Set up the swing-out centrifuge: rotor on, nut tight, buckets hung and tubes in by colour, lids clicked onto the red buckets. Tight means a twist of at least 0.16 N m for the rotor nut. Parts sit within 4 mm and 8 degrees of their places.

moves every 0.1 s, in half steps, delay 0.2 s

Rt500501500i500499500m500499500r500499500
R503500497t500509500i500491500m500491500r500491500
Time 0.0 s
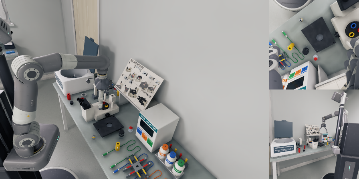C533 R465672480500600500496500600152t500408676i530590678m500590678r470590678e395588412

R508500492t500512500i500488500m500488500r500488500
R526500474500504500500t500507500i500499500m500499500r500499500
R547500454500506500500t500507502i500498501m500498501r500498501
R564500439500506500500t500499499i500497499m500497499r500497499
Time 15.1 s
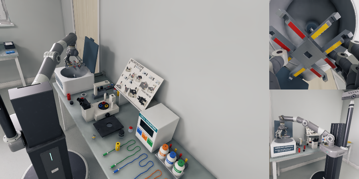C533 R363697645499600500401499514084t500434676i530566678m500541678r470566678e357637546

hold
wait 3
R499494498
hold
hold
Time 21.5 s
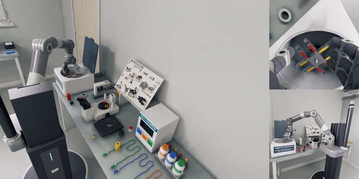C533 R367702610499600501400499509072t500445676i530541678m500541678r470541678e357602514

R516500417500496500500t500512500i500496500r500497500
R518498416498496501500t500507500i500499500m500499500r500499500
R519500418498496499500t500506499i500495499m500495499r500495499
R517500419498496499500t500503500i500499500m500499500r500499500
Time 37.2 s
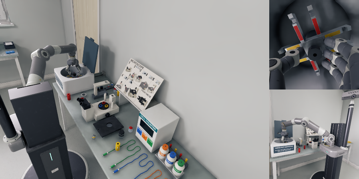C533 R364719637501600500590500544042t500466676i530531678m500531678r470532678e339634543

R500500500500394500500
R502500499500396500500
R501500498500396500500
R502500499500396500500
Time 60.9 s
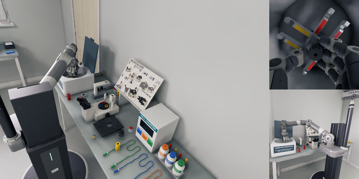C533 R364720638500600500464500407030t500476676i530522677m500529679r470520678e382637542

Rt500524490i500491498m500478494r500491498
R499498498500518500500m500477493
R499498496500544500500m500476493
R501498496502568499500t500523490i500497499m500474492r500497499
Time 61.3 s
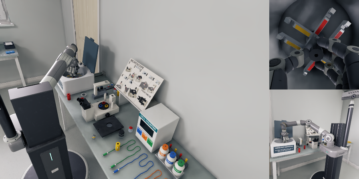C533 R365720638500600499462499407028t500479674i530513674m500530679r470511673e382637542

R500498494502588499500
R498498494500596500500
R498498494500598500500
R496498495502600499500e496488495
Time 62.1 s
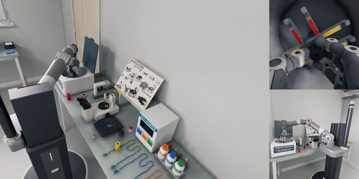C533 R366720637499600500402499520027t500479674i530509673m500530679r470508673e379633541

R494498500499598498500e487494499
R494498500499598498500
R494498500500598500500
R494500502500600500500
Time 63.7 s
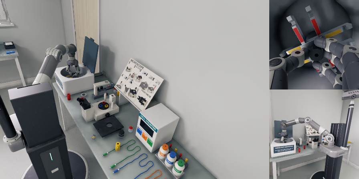C533 R363720637501600500600499498027t500479674i530508673m500530679r470508673e363629541

R505500503500608500500
R506500500500608500500
R506500500501606502500
R506500498501608502500
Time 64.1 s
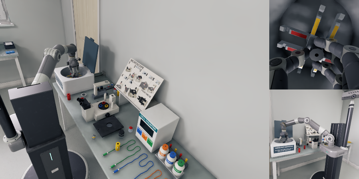C533 R363720638501600500560499420027t500479675i530508673m500530679r470506673e359630542

R506500498500608500500t500522491i500501501m500473491r500501501e485500500
R505500496500606500500t500520491r500502501
R505500496500590500500t500519492i500502501m500474492
R503500495500566500500e473502499
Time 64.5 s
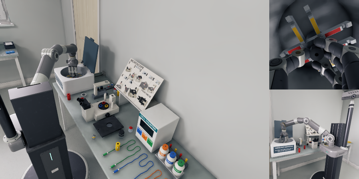C533 R364720639500600500494500400026t500480675i530508673m500530680r470506673e355630542

R503500495500538500500t500518493r500501501
R505500495500516500500
Rm500475492r500501500
Rt500518493i500501500m500476492r500501500
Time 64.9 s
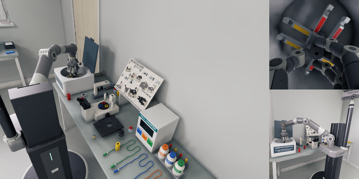C533 R364720639500600500455500410026t500479675i530509674m500529680r470508674e351631543

Rt500514494m500481494
Rt500505498m500492498
Rt500499500m500501500
Rt500498500i500502500m500502500r500502500
Rt500498500i500503500m500503500r500503500
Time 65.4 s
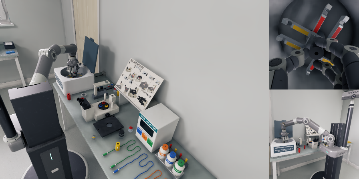C533 R364720639500600500454500411030t500477675i530510674m500530680r470509674e351631543

Rt500497500i500504501m500504500r500505501
R499500498t500490500i500515503m500507499r500516503
Rt500490500i500516503m500503499r500517503
Rt500493501i500514503m500498499r500515503
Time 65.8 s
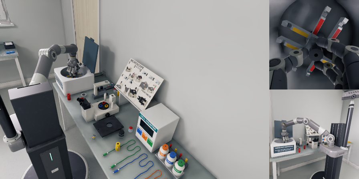C533 R365720638500600500454500411038t500473675i530516675m500534680r470515675e352631542

Rt500497500m500496499
R499498498i500504501r500505501
R500492494500494500500
R501480487500486500500t500498500i500504500m500501500r500504500
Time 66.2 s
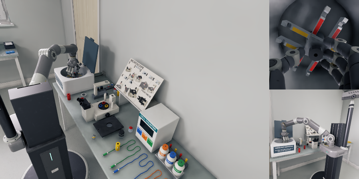C533 R364720638500600500454500411043t500467676i530529678m500533678r470530678e351630542

R502454470498470501500r500503500
R503428451498450501500
R505422434498434501500
R504432426498428501500
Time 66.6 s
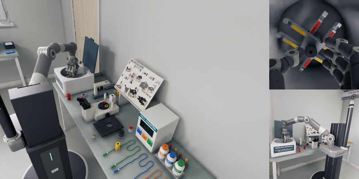C533 R365711632500600499476499403045t500465676i530533678m500533678r470533678e352622536

R506458426498426501500
R506482426498424499500
R504496426498424499500
R502500427496424499500
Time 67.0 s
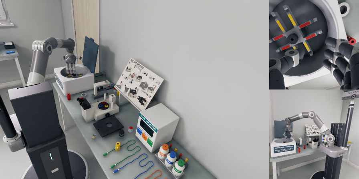C533 R366701616500600499532499405045t500465676i530533678m500533678r470533678e355607521

R504500424496424499500
R504500426498424499500
R504498426498424499500
R504500424498424499500
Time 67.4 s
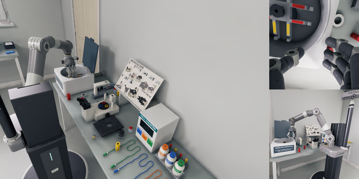C533 R367701599502600499579498439045t500465676i530533678m500533678r470534678e357598508

R504508424498426499500
R504520426498426499500
R503546429498426501500
R504574431500428500500
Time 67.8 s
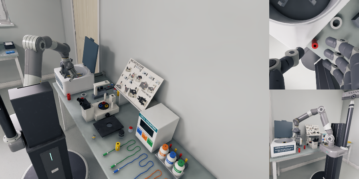C533 R368703583504600500600496492045t500465676i530533678m500533678r470534678e358592494

R505590443499442498500
R503592460499460498500
R500588479498478501500e515512537
R500578494
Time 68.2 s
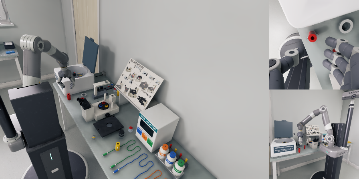C533 R369724570504600501593495537045t500465676i530533678m500533678r470534678e359591492

R502554499
R498530499
R498510499502500499500
hold
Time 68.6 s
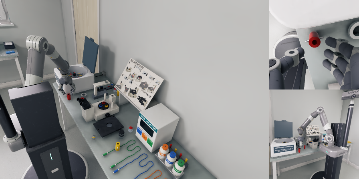C533 R369734569504600501592496539045t500465676i530533678m500533678r470534678e361594500

hold
hold
R498504509500502500500
R496512516
R494526516500502500500
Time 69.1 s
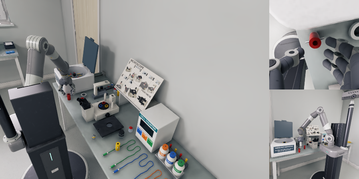C533 R368735570504600502592496538045t500465676i530533678m500533678r470534678e361594501

R496534514
R498528509
R501516502
hold
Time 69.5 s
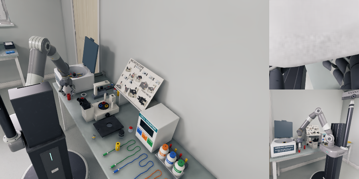C533 R368741573504600501593496537045t500465676i530533678m500533678r470534678e361597507

R500500500
hold
Rt500504500i500496500m500495500r500496500
Rt500511500i500488500m500488500r500488500
Rt500501500i500500501m500499500r500499500
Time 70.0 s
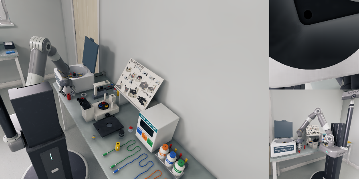C533 R368742573504600502593496537041t500467676i530531678m500531678r470532678e361598507

Rt500504499i500498499m500498499r500498499
Rt500503500i500496500m500496500r500496500
Ri500495500m500495500r500495500
Rt500504500i500496500m500495500
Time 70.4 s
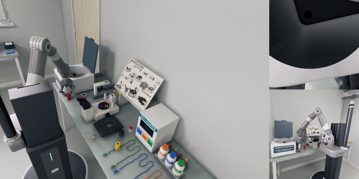C533 R368742573504600502593496537030t500472675i530526678m500526678r470526678e361598507

Rt500499500i500499500m500499500r500501500
Rt500503499i500499499m500497499r500499499
Rt500507498i500497499m500495498r500497499
Rt500509497i500496499r500496499
Rm500495498
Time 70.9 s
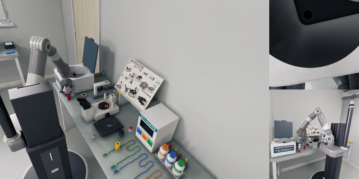C533 R368742573504600502593496537027t500474675i530522677m500525678r470523677e361598507

Rt500507498i500497499m500492498r500497499
hold
Rr500498500
Rt500508498i500498500m500489497r500498500
R500492500t500515495i500495499m500486496r500495499
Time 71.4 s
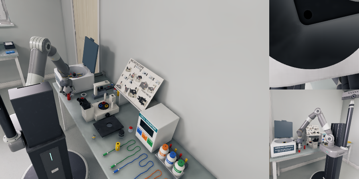C533 R368742573504600502593496537026t500476675i530519676m500526678r470519677e361598507

R500478500t500516494i500494498m500485495r500494498
R500450500t500515495i500495499m500484496
R500422500t500512496i500498500m500485497r500498500
R500400500t500510497i500501501m500486497r500501501
R500392500t500507498i500502501m500487496r500502501
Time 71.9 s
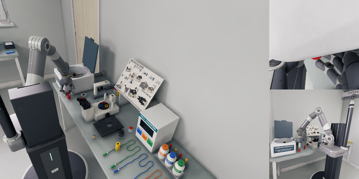C533 R368734573504600502593496537026t500478675i530513675m500527679r470514675e360594500

R500390508t500504499i500504501m500488497r500503501
R500390523t500502499i500504501m500490497r500504501
R500392552t500501500i500504502m500491498r500504502
R499398579498502501500t500501500i500503501m500492498r500504501
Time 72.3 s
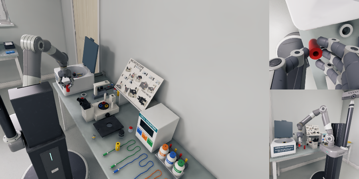C533 R368710574504600502593495537026t500477675i530516676m500527679r470516676e359589488

R499418600m500491498e511522561
R499440610m500493498e514532581
R501468614500502500500i500501500
R498490613
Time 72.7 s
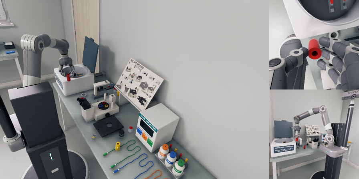C533 R367690592504600502593496537027t500475676i530519677m500525679r470520677e360594499

R498508604m500493498
R498520590
R498540561t500504498r500499500
R498554532
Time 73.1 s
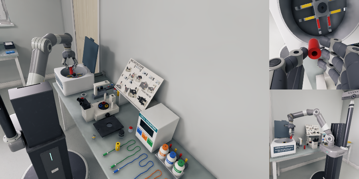C533 R367688615504600501593496536027t500475676i530520677m500525679r470520677e361605519

R499546513
R501528502t500506499i500499500m500492498r500499500
R500514500t500508497i500498499m500491497r500498499
Ri500497499m500490497
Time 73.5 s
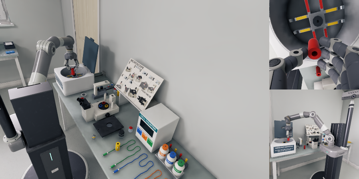C533 R367697622504600501593496536027t500475676i530520677m500525679r470519677e361609524

R500500500t500507498
Ri500499500
B501500500
B510500500
